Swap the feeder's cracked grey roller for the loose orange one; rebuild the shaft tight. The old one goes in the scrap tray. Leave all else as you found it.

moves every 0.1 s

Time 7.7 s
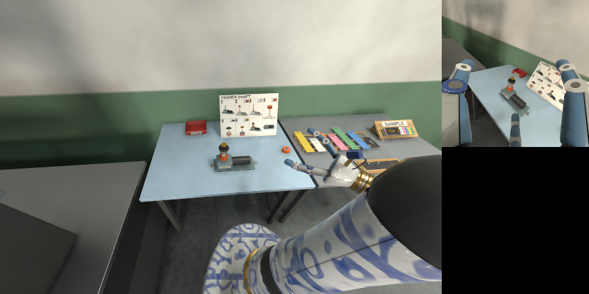C545 R561588329428509569568528568142t500418647i571541647m429541647e548531262

hold
B503501500
B509502500
B518504500
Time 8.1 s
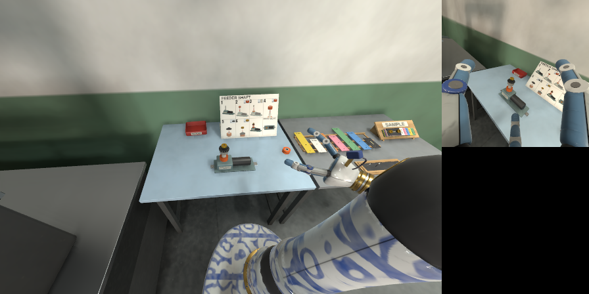C545 R561588329428509569568528568142t500418647i571541647m429541647e548531263

B528506500
B535508500
B541510500
B544511500
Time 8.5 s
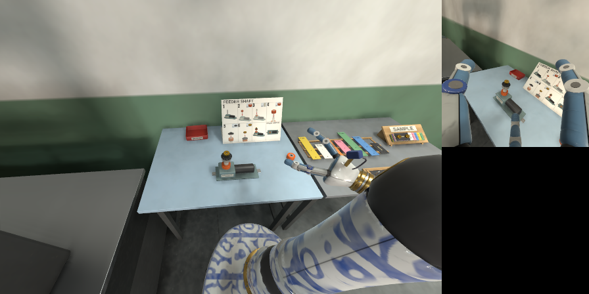C545 R561588329428509569568528568142t500418647i571541647m429541647e548531260

B546511500
B544510499
B541509499
B536508500
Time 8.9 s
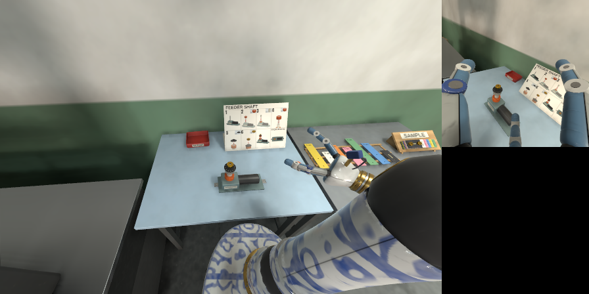C545 R561588329428509569568528568142t500418647i571541647m429541647e548531260

B529507500
B520505500
B510503500
hold
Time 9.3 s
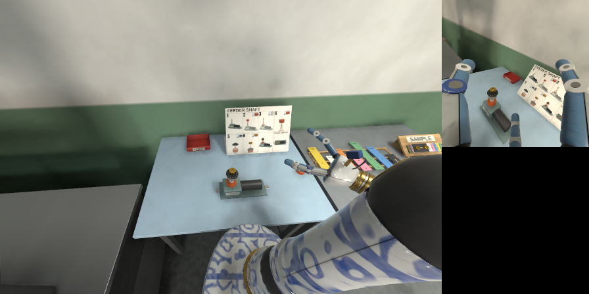C545 R561588329428509569568528568142t500418647i571541647m429541647e548531262

hold
hold
hold
hold
R500499500t500501500i499500500m501500500
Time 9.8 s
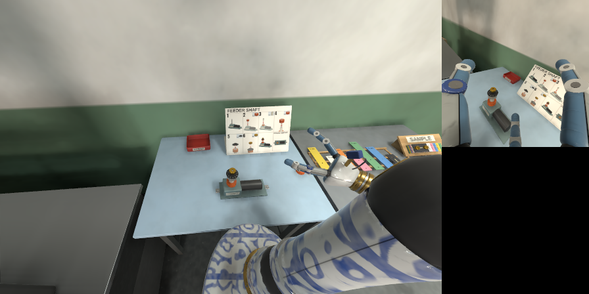C545 R561588329428509569568528568142t500418647i571541647m429541647e548531262

R500498500t500507500i494497500m506497500
Rt500512500i490494500m510494500
Rt500511500i491494500m510494500
Rt500509499i491495499m509495499
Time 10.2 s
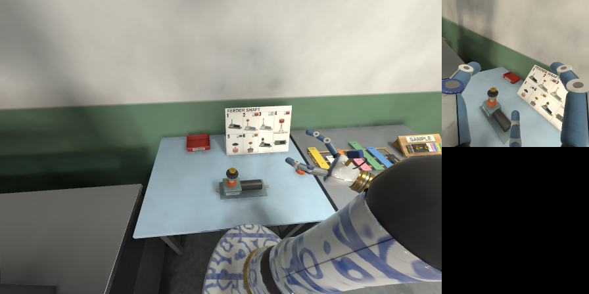C545 R561587329428509569568528568126t500429647i562536647m439536647e548531262

Rt500506500i491495500m509495500
Rt500505500i491495500m509494500
Rt500505500i490494500m510494500
R499500500499499500500t500507500i490494500m510494500
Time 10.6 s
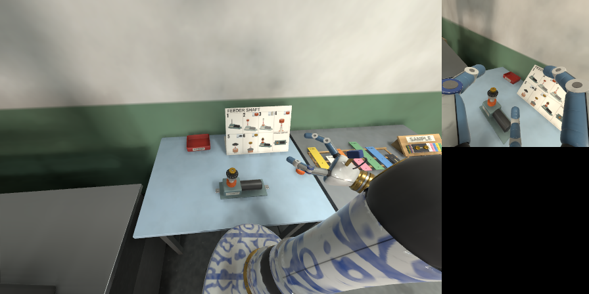C545 R561587329428509569568528568105t500436647i551530647m449529647e548531262

R496502501496498502500t500508500i490494500m510494500
R492505502491497503500t500508500i490494500m510494500
R488509503486495504500t500508500i490494500m510494500
R485512503482493505500t500508500i490494500m510494500
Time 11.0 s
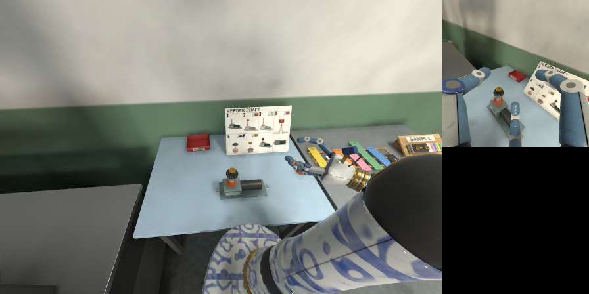C545 R559589329425513565565536567084t500445647i541524647m459523647e547531262

R482514504477492506500t500508500i495497500m505498500
R479517503473491506500t500510500i495497500m505498500
R476519502468491504500t500512500i496498500m503498500
R475521501465492502500t500501500i498499500m502499500
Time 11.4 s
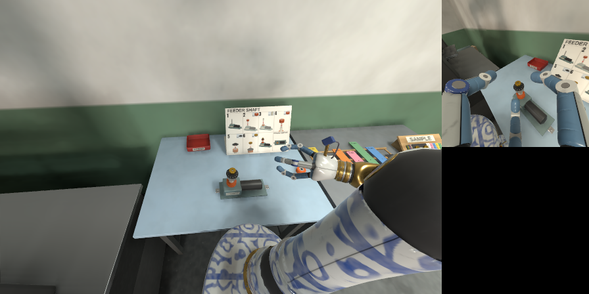C545 R549597330416528546551567553063t500457647i533519647m467519647e548531264

R475523500462494499500t500510498i484491495m516491495
R475524499460496496500t500503500i499499500m501499500
R477524499459498492500t500505500i501501500e493500509
R479524499460500488500t500501501
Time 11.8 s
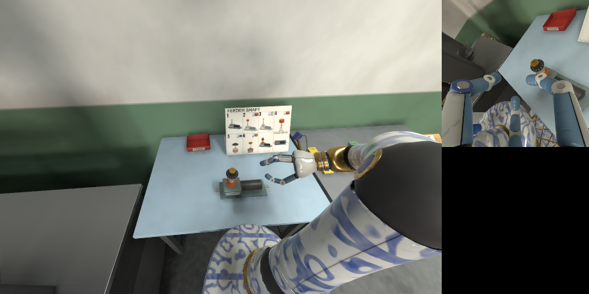C545 R539607329415550518553584513051t500463646i527516646m473516646e547531267

R480524499460502483500
R482522501463506479500
R484519503469508476500
R486517506474511474500e489500507
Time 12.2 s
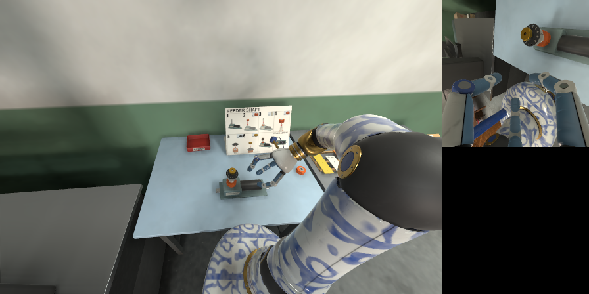C545 R532618328433574489573561469055t500464647i530518646m469517647e545531271

R487515510479513472500e488500507
R486512512484514472500e488500505
R486509515490515473500e489501504
R484506517495516475500e489500503
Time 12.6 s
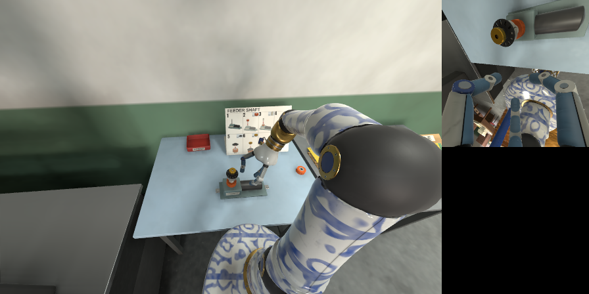C545 R529623332459589479580524446055t500464647i530518646m469517647e540532274

R483503518499516477500e490500502
R482501518502516480500e490500501
R481499517505515484500
R480497516506513487500
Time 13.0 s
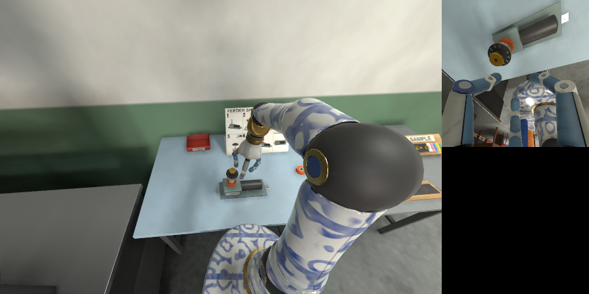C545 R522625340484598484570500428055t500464647i530518646m469517647e536532275

R481496515507512489500
R482497513507510492500
R485497510507508494500
R488497507505506496500
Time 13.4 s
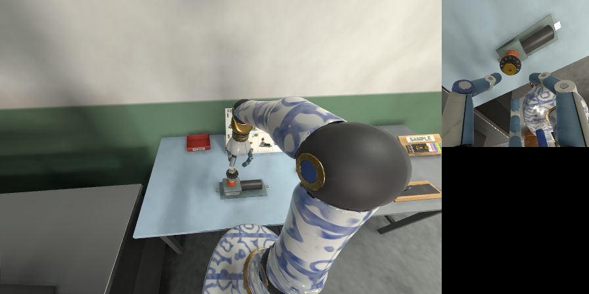C545 R515624346497600495557498418055t500464647i530518646m469517647e534532275

R492497505504504498500
R496499503
hold
hold
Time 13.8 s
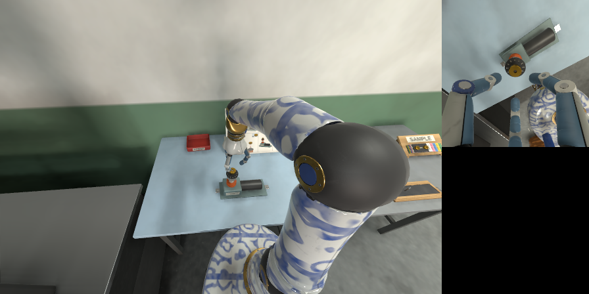C545 R512623348500600500553500415055t500464647i530518646m469517647e533532275

R500511502500504500500t500502500i499499501m502499500
R500522505500507500500t500506500i496498501m505497500
R500529505500507500500i496497500e493504514
R500528503500505500500t500504499i495497499m505497499
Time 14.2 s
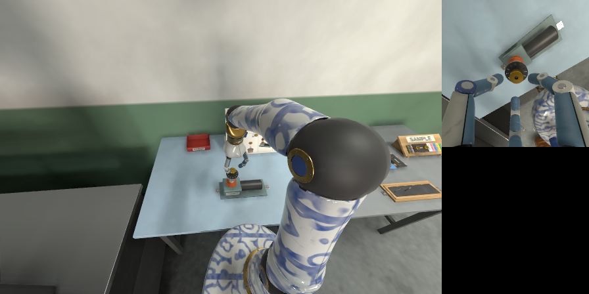C545 R512630350500600500547500412047t500469647i528516647m473515647e532533279

R499523501t500513495i483490493m517491493
R501517500t500501500i499499500m501500500
R501510500t500498501m497502501
Ri507504503m492505503
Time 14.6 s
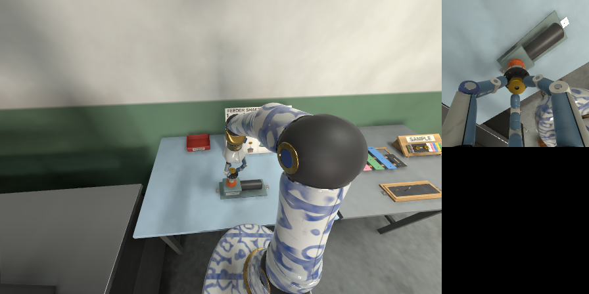C545 R512637350500600500545500411032t500475645i521512645m480511645e530534283

hold
Ri501501500m499501500
hold
hold
Rt500505500i495497500m504497500
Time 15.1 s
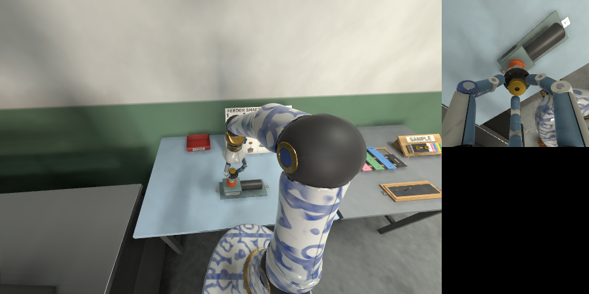C545 R512638350500600500545500411043t500471646i526515646m474515646e530534283

Rt500511500i491494500m509495500
Rt500512500i490494500m510494500
Rt500507500i493496500m507496500
Rt500502498i493496496m506497497
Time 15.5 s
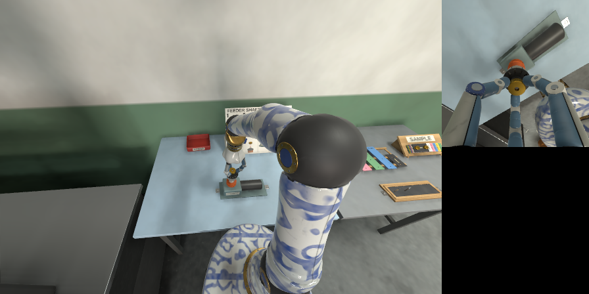C545 R512638350500600500545500411028t500481647i521512648m480511647e530534283

Rt500511493i481489488m517490489
Rt500520487i471484479m527485480
Ri471484479m528485480
Ri472484481
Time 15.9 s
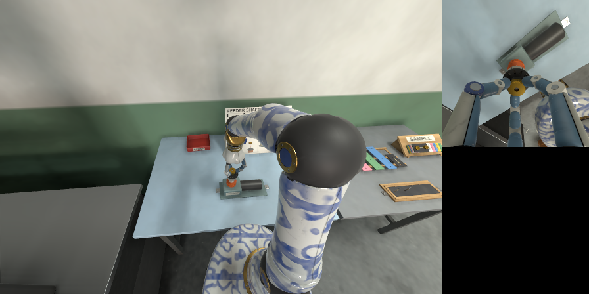C545 R512638350500600500545500411025t500482644i519511646m481510645e530534283

Rm527486482
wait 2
R500498500500495500500
R500499499500490500500
R500499499500487500500
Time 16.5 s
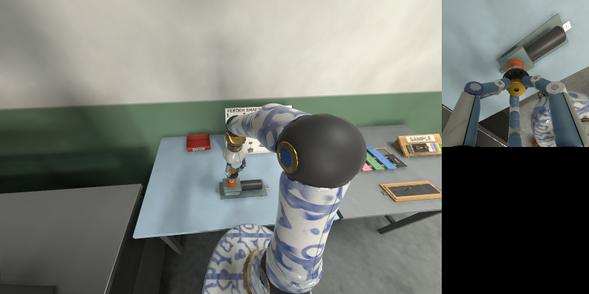C545 R513638350500600500553500415025t500482644i519510645m480509645e530534283

R501499498500485500500
R500499498500483500500m530489482
R500499498500483500500
R500499498500482500500i475483483m531492482
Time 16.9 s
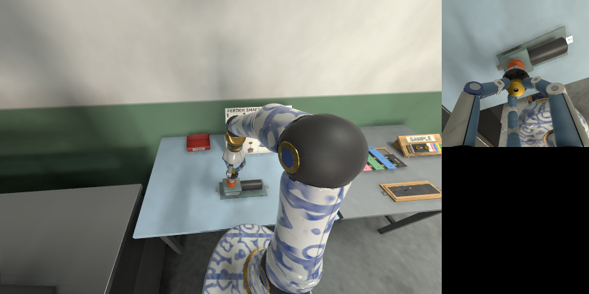C545 R513638350500600500571500429025t500482644i517513645m479505645e531534282

R500498498500482500500m532494482
R501498499500481500500i476480482m532496482
R501499499500479500500i477478482m532497482
R501499499500478500500i478476482m533499482
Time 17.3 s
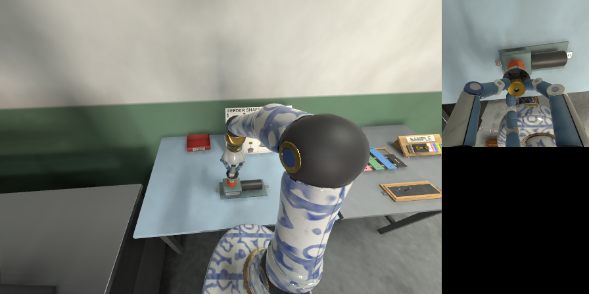C545 R513638350500600500585500448024t500482644i515516645m479502644e531534283

R501498499500478500500i479474481m533501482
R502498499500477500500i479473481m533502483
R502498499500478500500i479472481m534503483
R502499500500485500500
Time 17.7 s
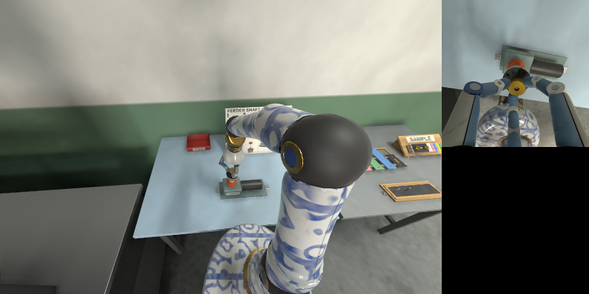C545 R512638349500600500598500479024t500482644i521509646m483508645e532534283

R502499501
Ri470484480m529495483
Rt500517491i467491481m525491484
R503497503t500512494i476496488m517487489
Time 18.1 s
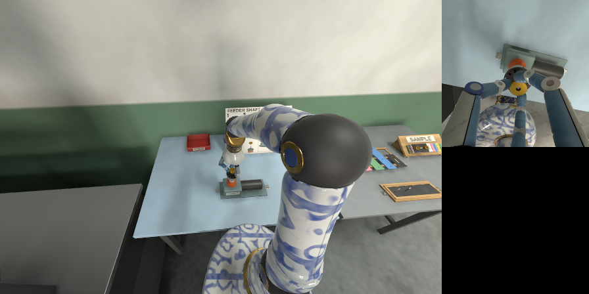C545 R512639349500600500598500482024t500484643i521494642m490519644e532534283

R504493503t500504498i495501498m505493497
R504489503t500499500i503505502m498497500
R503485503t500499500i503505502m498498500
R502484501
